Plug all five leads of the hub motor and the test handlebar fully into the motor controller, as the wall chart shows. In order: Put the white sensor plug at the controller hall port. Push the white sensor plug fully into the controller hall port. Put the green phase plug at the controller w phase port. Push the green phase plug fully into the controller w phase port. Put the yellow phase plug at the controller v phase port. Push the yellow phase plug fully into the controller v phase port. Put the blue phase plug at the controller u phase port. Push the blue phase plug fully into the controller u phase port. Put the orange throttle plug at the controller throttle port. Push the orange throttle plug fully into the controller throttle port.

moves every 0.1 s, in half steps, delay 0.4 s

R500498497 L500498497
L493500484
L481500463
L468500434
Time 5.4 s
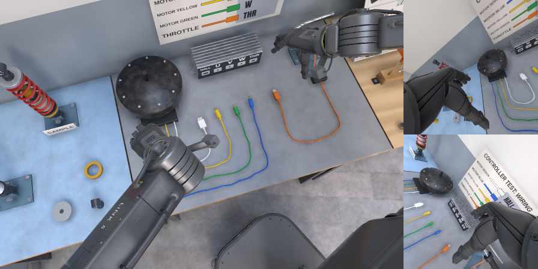C570 R550650350500600500436500577081t513490603i518589604m503590605r489590602l476588586e635584314 L475648296500600500564500423081t513510603i518411604m503410605r489410602l476412586e455590211

L455498411
L450498396e479528386
L446498392e484536378
L447498391e492546374
L447498393e497558374
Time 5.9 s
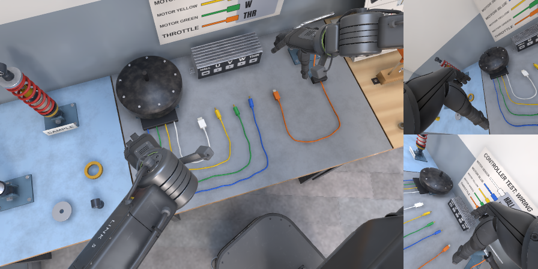C570 R550650350500600500436500577081t513490603i518589604m503590605r489590602l476588586e635584314 L470648287500600500564500423081t513510603i518411604m503410605r489410602l476412586e452593200

L447500393e506568377
L446500392e514580380
L447500391e524588385
L447498391
L450498399
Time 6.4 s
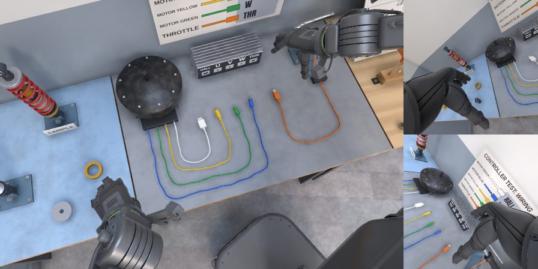C570 R550650350500600500436500577081t513490603i518589604m503590605r489590602l476588586e635584314 L458647263500600501564500423081t513510603i518411604m503410605r489410602l476412586e450604172

L456500409
L464500427
L472500444
L481498463e518520475
hold
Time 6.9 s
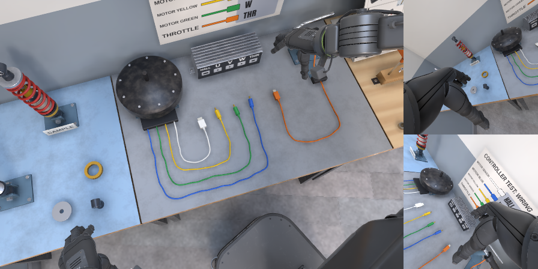C570 R549650350500600500436500577081t513490603i518589604m503590605r489590602l476588586e635584314 L447647241500600501564500423081t513510603i518411604m503410605r489410602l476412586e457624150

hold
hold
L501498499
hold
hold
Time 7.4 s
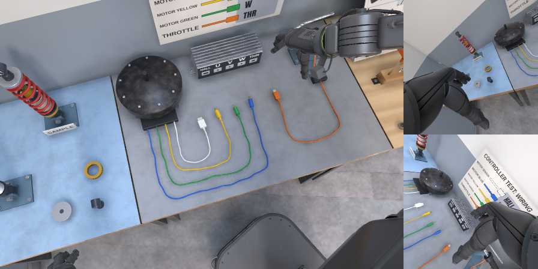C570 R549650350500600500436500577081t513490603i518589604m503590605r489590602l476588586e635583314 L443648233500600500564500423081t513510603i518411604m503410605r489410602l476412586e461629144

hold
L504498499
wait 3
B500501499
B501505490
B504512475
B507519459
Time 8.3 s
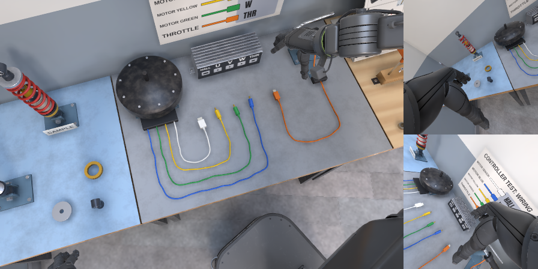C570 R549650350500600500436500577081t513490603i518589604m503590605r489590602l476588586e635583314 L443647233500600500564500423081t513510603i518411604m503410605r489410602l476412586e461629144

B509525447
B510530437
B511532432
L502498496 B511532431
B510530436
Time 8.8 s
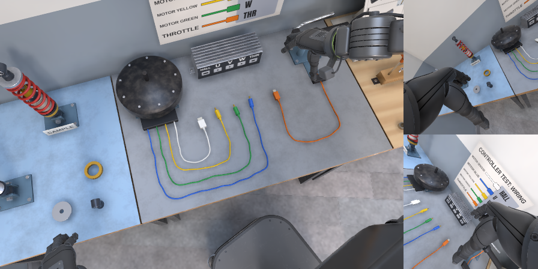C570 R558650349500600500445500584081t513490603i518589604m503590605r489590602l476588586e638583304 L439647245500600500555500416081t513510603i518411604m503410605r489410602l476412586e446629154

B509527444
R504500499 B507521455
B505514470
B502506487
hold
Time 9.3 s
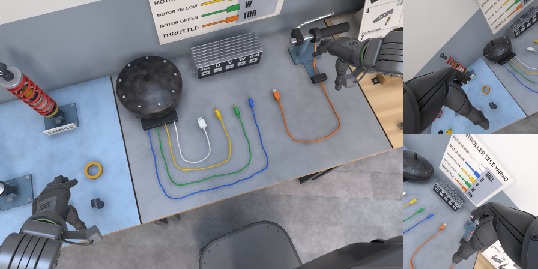C570 R574650343500600500467500594081t513490603i518589604m503590605r489590602l476588586e642583280 L433647271500600500533500406081t513510603i518411604m503410605r489410602l476412586e419629181

hold
hold
hold
hold
hold
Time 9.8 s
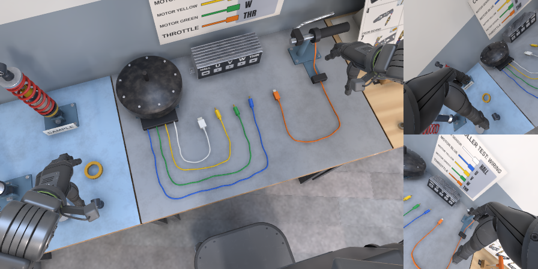C570 R578650341500600500472500596081t513490603i518589604m503590605r489590602l476588586e642583275 L434647277500600500528500404081t513510603i518411604m503410605r489410602l476412586e414629188

hold
hold
R501502499 L501502499
R501514499e499514501 L501514499e499514501
R501530499e499532501 L501530499e499532501
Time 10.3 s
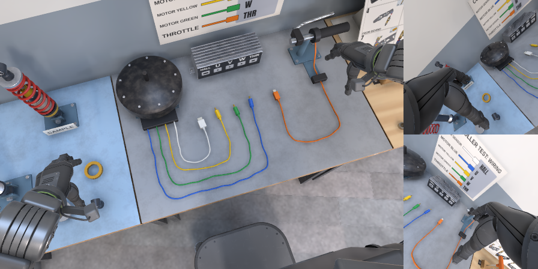C570 R578650342500600500472500596081t513490603i518589604m503590605r489590602l476588586e642583275 L433647277500600500528500404081t513510603i518411604m503410605r489410602l476412586e414629188

R501548499e499548501 L501548499e500546500
R501560499e498554504 L501560499e500554497
R500560497e498554504 L500560497e500554497
R500556497e500554503 L500556497e501554499
R500550497e500552500 L500552497e500552500
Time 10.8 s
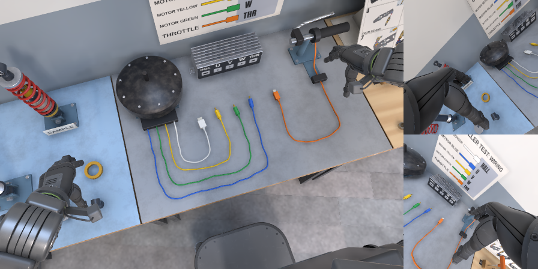C570 R578655342500600500472500596081t513490603i518589604m503590605r489590602l476588586e642588275 L433652277500600500528500404081t513510603i518411604m503410605r489410602l476412586e414634188

R501548499e500552500 L501548499e500550503
R501540499e500548497 L501538499e498546504
R501524499e500534497 L501522499e498532504
hold
hold
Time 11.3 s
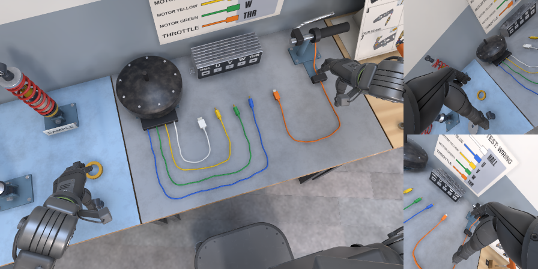C570 R578668342500600500472500596081t513490603i518589604m503590605r489590602l476588586e642600276 L433665277500600500528500404081t513510603i518411604m503410605r489410602l476412586e415646187

hold
hold
hold
Ri499500500m500489500r500496501
Ri497500500m500467492r500476499l501487505
Ri496500500m501453473r501450481l504461502
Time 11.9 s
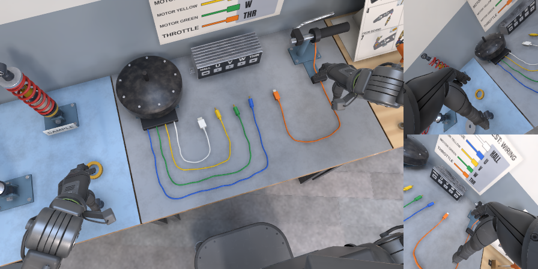C570 R578671342500600500472500596081t513490603i518589604m503590605r489590602l476588586e642604275 L433668277500600500528500404081t513510603i518411604m503410605r489410602l476412586e414650188

Ri496500500m502462461r502451459l506447481
Rm502482467r502473457l505462461
Rr501494474l502485465
Rl500501483
Rr500500497l500501496
Rl500500498
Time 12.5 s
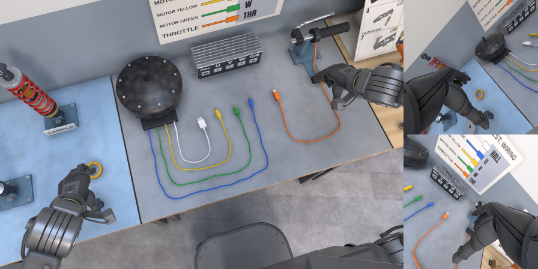C570 R578671342500600500472500596062t513490603i513589604m505539573r491535573l481538578e642604275 L433668277500600500528500404081t513510603i518411604m503410605r489410602l476412586e414650188

R508498500
R524494505504500502500
R545492510507498502500
R563492515508496503500
R576498517510494505500
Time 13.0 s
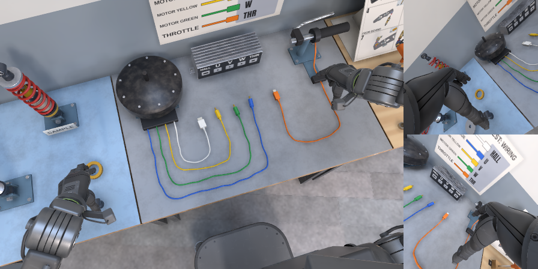C570 R578671342500600500472500596061t513489603i513589604m506537562r491534556l482533551e642604275 L433668277500600500528500404081t513510603i518411604m503410605r489410602l476412586e414650188

R580508518511490506500
R576522517512484508500e565616467
R556538516515476508500e559638472
R523554516517466509500e540662493
R482568519519456509500e518672513
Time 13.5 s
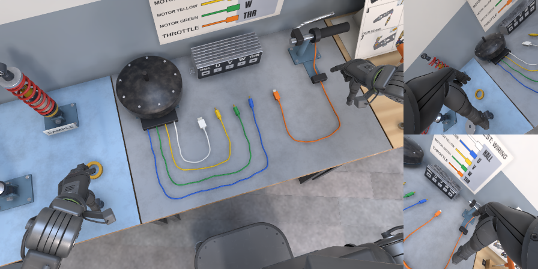C570 R591670345497600506469493595061t513489603i513589604m506537562r491534556l482533550e653615268 L433668277500600500528500404081t513510603i518411604m503410605r489410602l476412586e414650188

R434578520521446508500e486674541
R383582521524438505500e455672564
R330578517527430500500e422656589 L500500497
R288568504530426494500e393628608
R257554486533422488500e369596617
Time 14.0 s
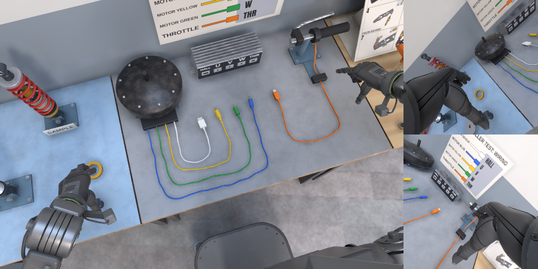C570 R594682350486598516446479581061t513489603i513589604m506537562r491534556l482533550e661650267 L434668277500600500528500404081t513510603i518411604m503410605r489410602l476412586e414650188

R244536466537418481500e356560618
R249520447543418476500e348528612
R269506434548422475500e348500598
R299498425549428473500e359484580
R334494425548436475500e373468564
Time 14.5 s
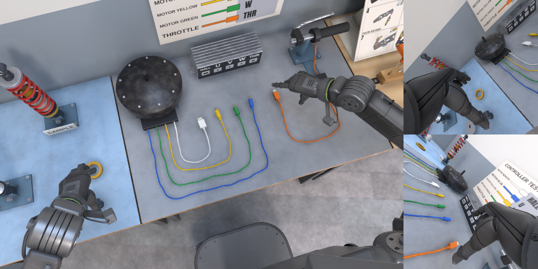C570 R548697351479594527410471533061t513489603i513589604m506537562r491534556l482533550e637677290 L434668277500600500528500404081t513510603i518411604m503410605r489410602l476412586e414650188

R369494433543446476500e392464549
R406494446537458481500e418466533
R440496463526470487500e444476519
R470496479516484493500e469486510
hold
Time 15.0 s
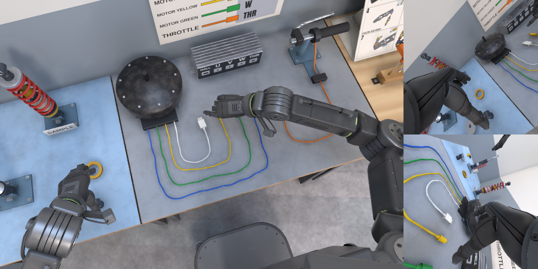C570 R504697337478585548404490474061t513489603i513589604m506537562r491534556l482533550e607674308 L433668277500600500528500404081t513510603i518411604m503410605r489410602l476412586e414650188

hold
hold
hold
hold
hold
